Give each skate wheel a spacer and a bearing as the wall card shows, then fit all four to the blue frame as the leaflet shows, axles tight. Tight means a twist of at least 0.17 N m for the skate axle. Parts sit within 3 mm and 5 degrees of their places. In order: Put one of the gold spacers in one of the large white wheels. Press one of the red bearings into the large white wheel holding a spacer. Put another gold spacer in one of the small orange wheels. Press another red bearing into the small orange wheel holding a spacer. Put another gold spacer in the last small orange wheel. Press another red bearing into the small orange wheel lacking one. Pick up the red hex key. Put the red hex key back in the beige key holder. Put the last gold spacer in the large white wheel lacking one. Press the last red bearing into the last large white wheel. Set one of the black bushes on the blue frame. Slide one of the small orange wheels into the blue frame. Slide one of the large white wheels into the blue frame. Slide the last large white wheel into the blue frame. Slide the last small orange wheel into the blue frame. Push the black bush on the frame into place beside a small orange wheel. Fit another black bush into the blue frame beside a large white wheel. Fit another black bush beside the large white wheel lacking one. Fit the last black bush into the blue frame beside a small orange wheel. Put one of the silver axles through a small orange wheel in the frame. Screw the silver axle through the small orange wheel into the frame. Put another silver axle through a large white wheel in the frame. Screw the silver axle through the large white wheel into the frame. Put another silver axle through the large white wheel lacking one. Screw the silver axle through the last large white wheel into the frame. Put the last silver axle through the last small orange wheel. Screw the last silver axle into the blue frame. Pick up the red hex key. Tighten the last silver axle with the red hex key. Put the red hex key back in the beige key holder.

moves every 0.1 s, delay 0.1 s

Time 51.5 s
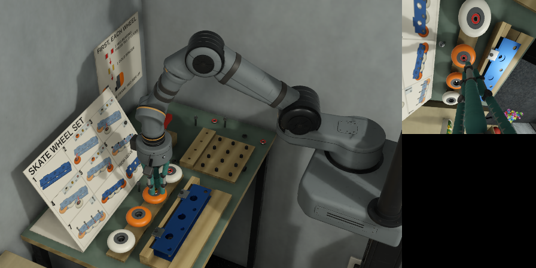C542 R472805531500600500582500558018e508685528

R478504465
R486510478500500501500
R494514491
R498510499
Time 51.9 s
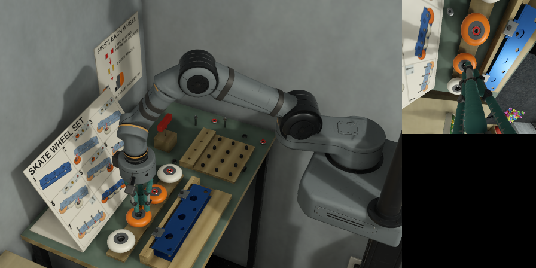C542 R463807516501600500582499558018e503691517

hold
hold
hold
R501501500
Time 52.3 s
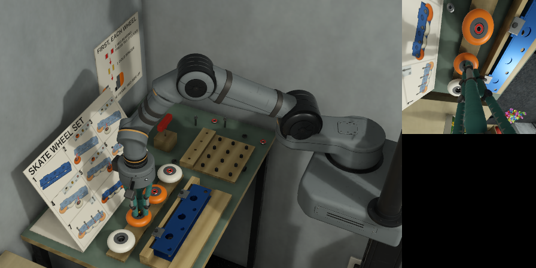C542 R462809515500600500582500557018e502692517

R500503501
R500503501
R500503500
R500503500
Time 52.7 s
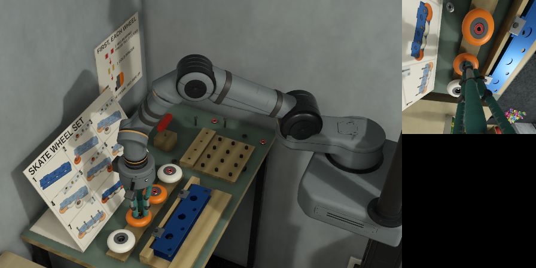C542 R462810516500600500582500558018e502693517

R500503500
R500503500
R500503500
hold
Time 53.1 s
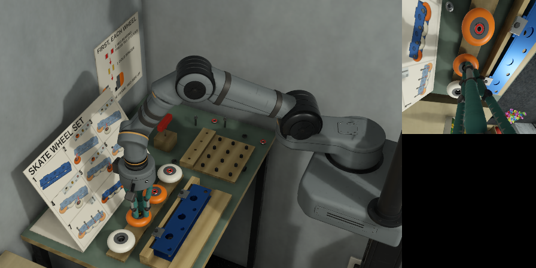C542 R462812516500600500582500557018e502694517

hold
hold
R500500500500500500510
R500500500500500500508
hold
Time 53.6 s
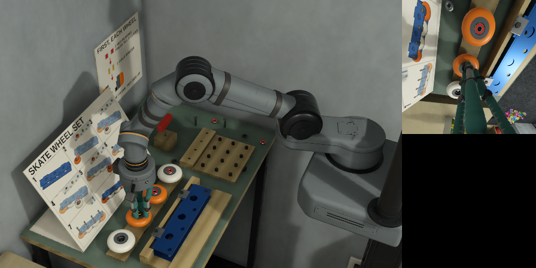C542 R462812516500600500582500558019e502694517

hold
R501495501500500500506
R504487504
R512484512
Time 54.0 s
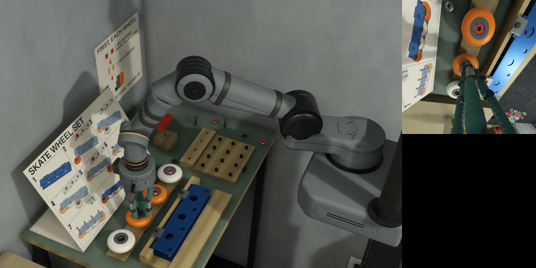C542 R463811516500600500582500557027e502693517

R525490524
R534498533
R538502536
R538503536
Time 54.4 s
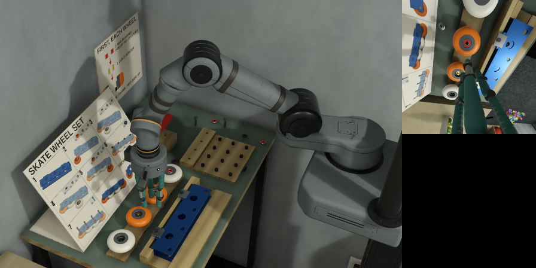C542 R472807525499600500582501557032e507685524

R538503536
R538503536
R538503537
R538504536
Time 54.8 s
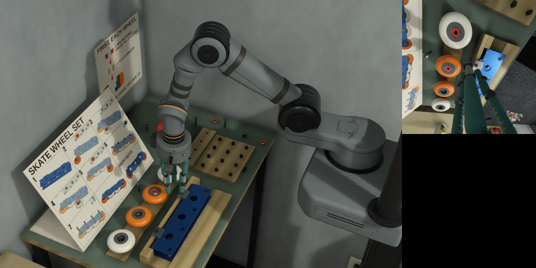C542 R488808541499600500582501558032e512681537

R538504536
R538504536
R538503536
R536503534
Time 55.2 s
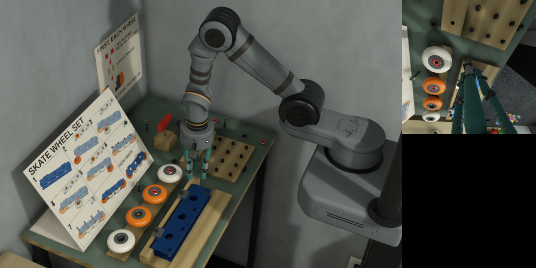C542 R505810557499600500582501557032e518679552

R533503532
R531503530
R532502532
R536502536
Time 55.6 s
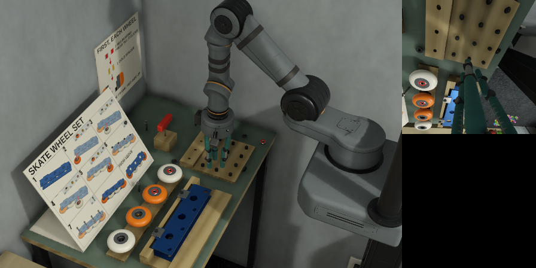C542 R518812569499600500582501558032e526679567

R538503537
R538504536
R537504536
R537503536
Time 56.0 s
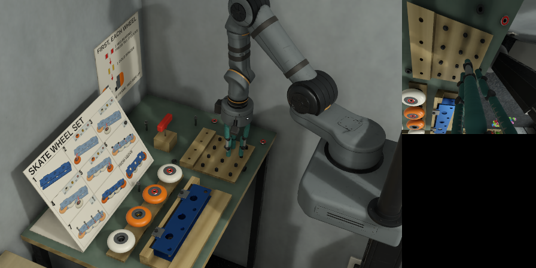C542 R536813587499600500582500558032e539680584

R538504536
R537505535
R533507532
R528510526
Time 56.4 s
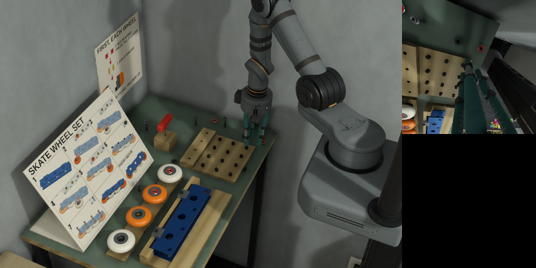C542 R552815603500600500582500558032e555682598

R519512517
R510513510
R504508504
R501503501500500500500
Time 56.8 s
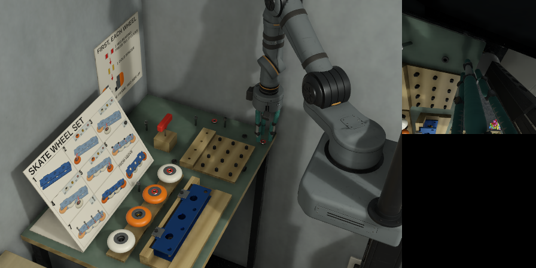C542 R561819611500600500582500558032e564687606

Re511502489
R499500499e511502489
hold
hold
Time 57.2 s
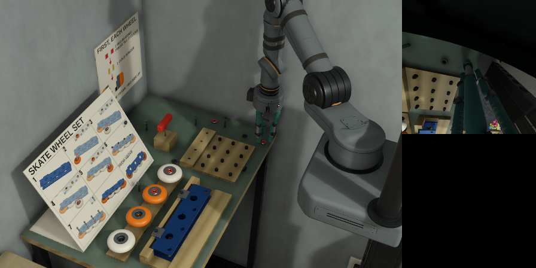C542 R561821611500600500582500558032e564688606

hold
hold
hold
R500504500
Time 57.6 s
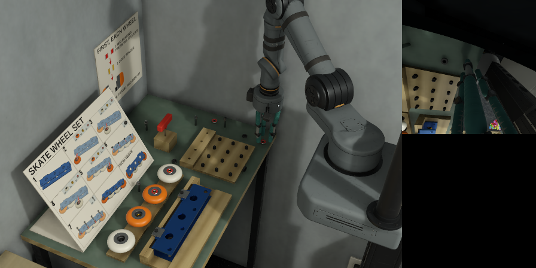C542 R561821611500600500582500558032e565688605

R500508500
R500508501
R500506500
R500504500
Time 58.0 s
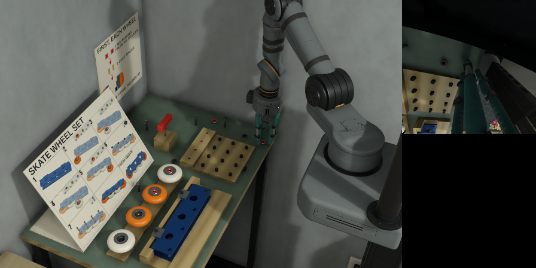C542 R561823611500600500582500558032e564690606

hold
R500501500
R500501500500500500468
hold
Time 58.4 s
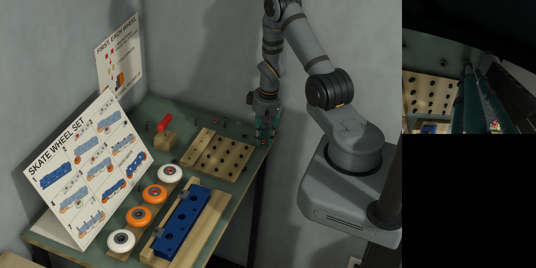C542 R561824611500600500582500558032e564692607

hold
hold
hold
hold
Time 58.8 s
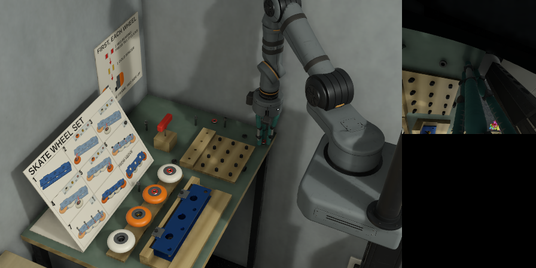C542 R561824611500600500582500558021e564692607

hold
hold
R499498500
R497490497
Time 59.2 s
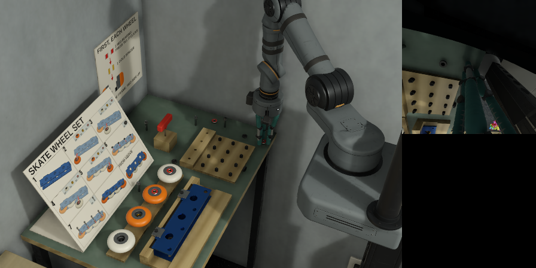C542 R561824611500600500582500558020e564692607

R493481493
R483478483
R472480473
R464485466
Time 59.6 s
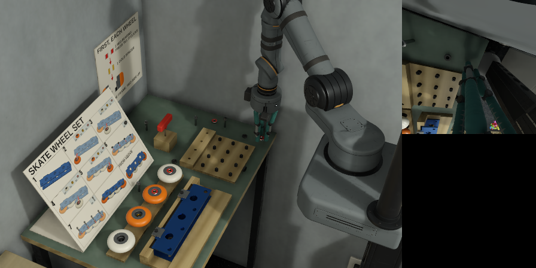C542 R558818608500600500582500557020e561685602

R461491464
R461494464
R461495464
R461496464
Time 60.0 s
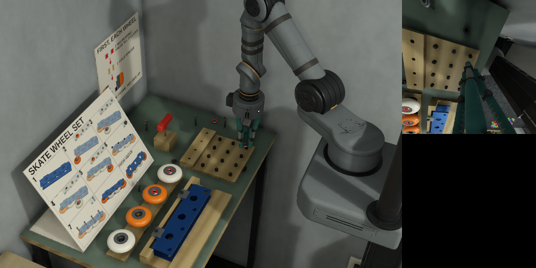C542 R541813592500600500582500557020e546680587

R461496464500500500500
R461496465
R460495465e483498463
R460494465e486500463
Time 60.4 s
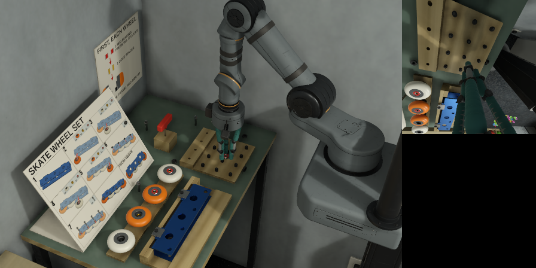C542 R525811576500600500582500557020e532679571

R461494465
R460496464
R460497463
R461497463
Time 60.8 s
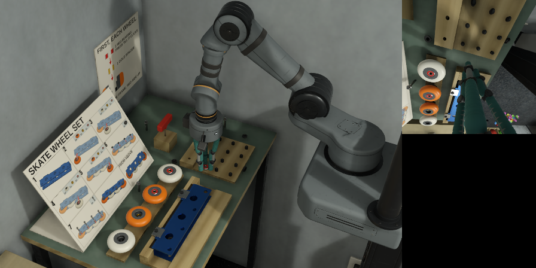C542 R507809561500600500582500557020e525679556

R461496464
R461496464
R461496464
R461496464
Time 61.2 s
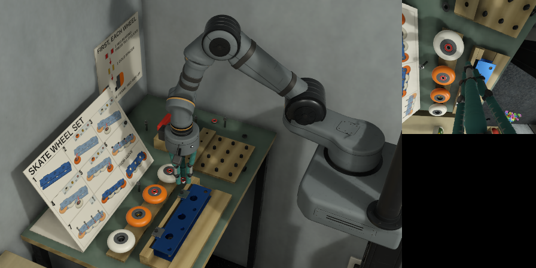C542 R490807545500600500582500557020e517681542

R460496464
R461496464
R461497465
R464500467
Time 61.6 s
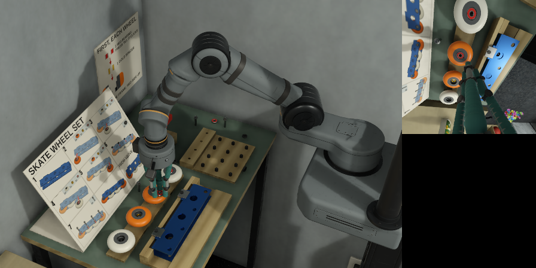C542 R474806529501600500582500557020e510686529

R470504472
R481510483
R492514494
R498510499500500501500
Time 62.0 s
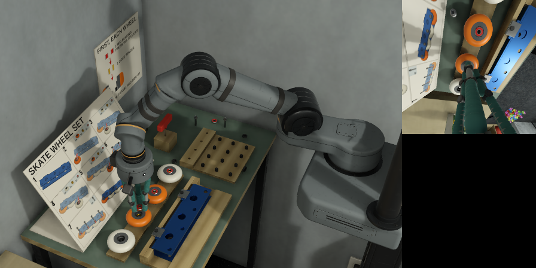C542 R461807517501600500582499557020e504694520

hold
hold
hold
hold
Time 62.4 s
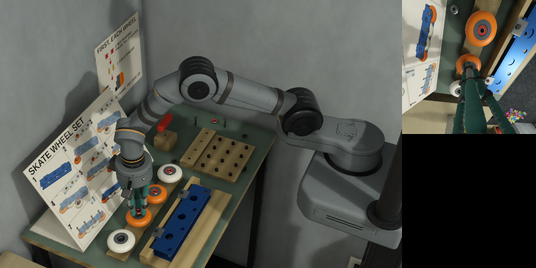C542 R460810516500600500582500557020e503696520

R500502500
R500503500
R500504499
R500503500
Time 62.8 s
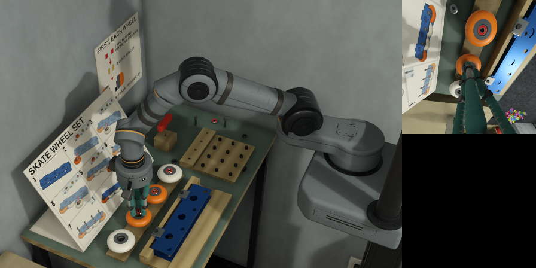C542 R460811516500600500582500557020e503697520

R500503500
R500503500
hold
R500501500
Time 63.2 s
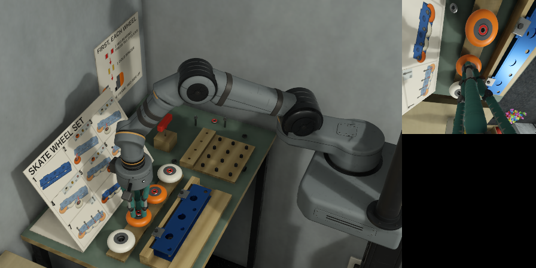C542 R460812516500600500582500557020e503697520

hold
hold
R500500500500500500510
R500500500500500500507
hold
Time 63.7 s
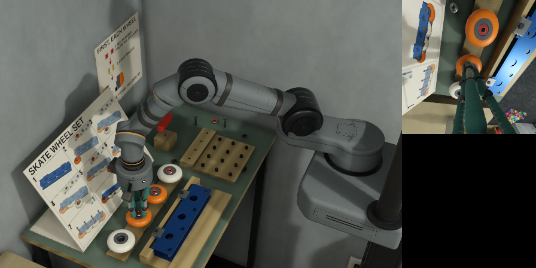C542 R460812516500600500582500557020e503698520

hold
hold
R500498500
R500496501500500500484
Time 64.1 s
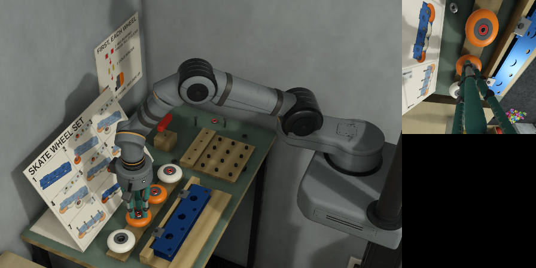C542 R460812516500600500582500557027e503697520

hold
R500499500
hold
hold
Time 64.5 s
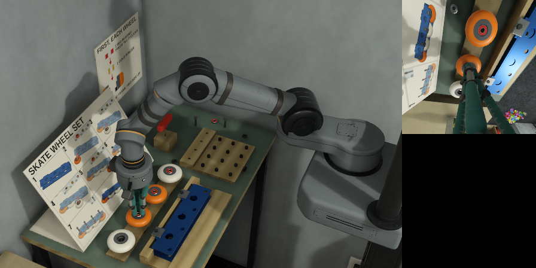C542 R460811516500600500582500557011e503697520

R500502500
R500505500
R500507500
R500508500
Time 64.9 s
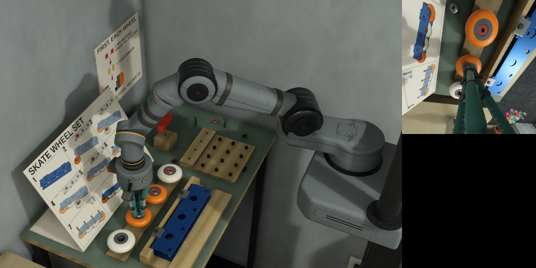C542 R460812516500600500582500557011e503697520

R500510500
R500513500
R500514500
R500515500
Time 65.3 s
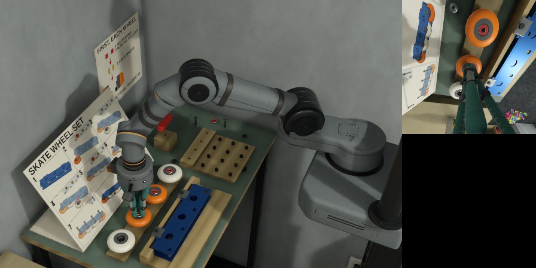C542 R460812516499600500582501557011e502698520

hold
hold
R500509500
R500504500
R500500500
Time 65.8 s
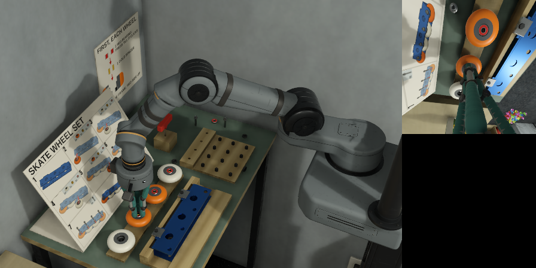C542 R460812516499600500582500557011e503698520

R500497501500499500540
R501492505500493500540
R502487511500487500540
R503486522500484500537
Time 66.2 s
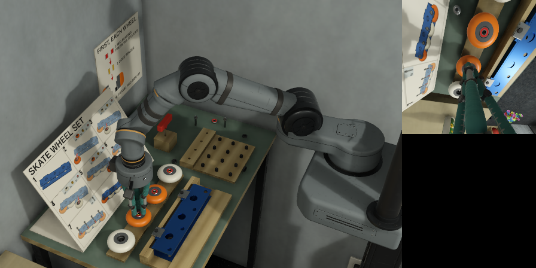C542 R461811517500600500579500561015e503697520

R505488532500483500500
R506490539500482499500
R507491541500482499500
R506491542500482500500
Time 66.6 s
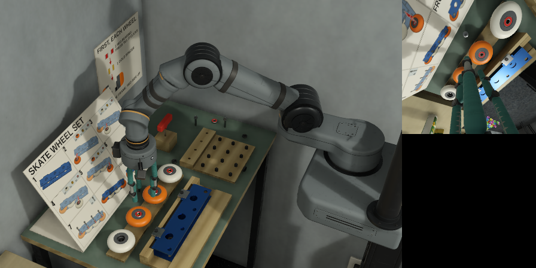C542 R463805532500600500558500581052e506692529

R507491541500482500500
R507491541500483500500
R506491542500483500500
R506491542500482499500
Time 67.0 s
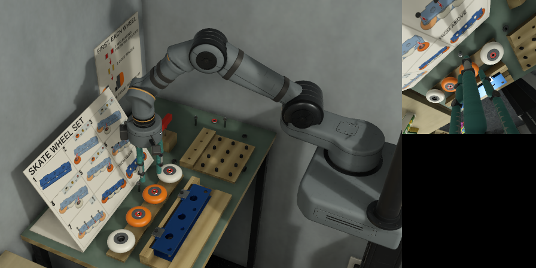C542 R466801550499600500535500594052e510690541

R506491542500482499500
R506491542500482500500
R507491542500482500500
R507491541500482500500
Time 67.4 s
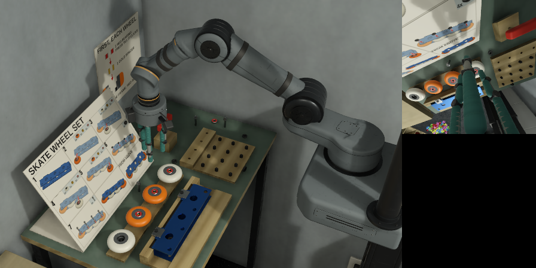C542 R468797568500600500508500600052e514689553

R506491542500482500500
R506491542500482500500
R506491542500482500500
R507492541500482500500
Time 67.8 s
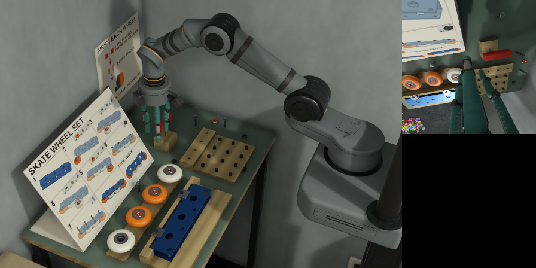C542 R471793587500600500481500598052e518691564

R506494540500482500500
R505498535500483500500
R504502529501482500500
R503506519501482500500
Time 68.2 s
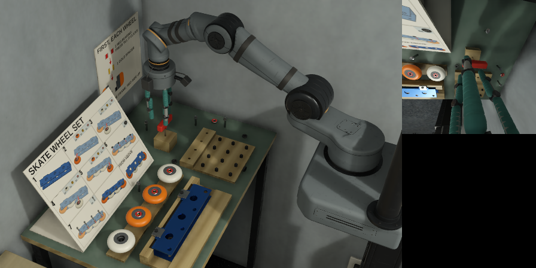C542 R474791603500600499456501590052e521696574

R502509510500481500500
R500506504500477500500
R499502501500471501500
R499500500500469501500
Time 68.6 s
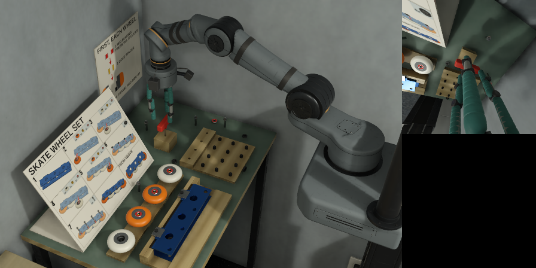C542 R474793607500600499429500570052e521701577

R500500500500471500500
R500500500500481500500
hold
hold
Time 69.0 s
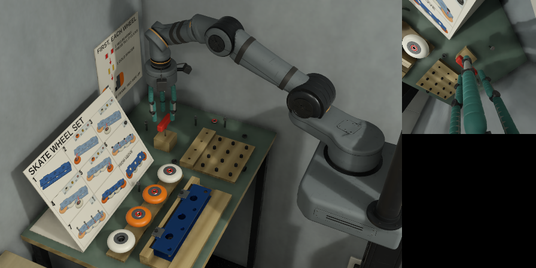C542 R474793607500600499409500542052e522701578

hold
R500506499
R499512499
R499515498501500500500
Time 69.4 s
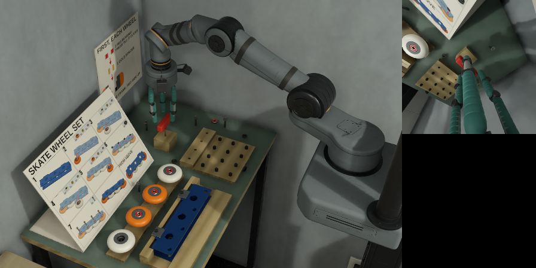C542 R474795607500600500409500542052e522701578

R499513499
R500510499
R500507500500501500500
R500505500
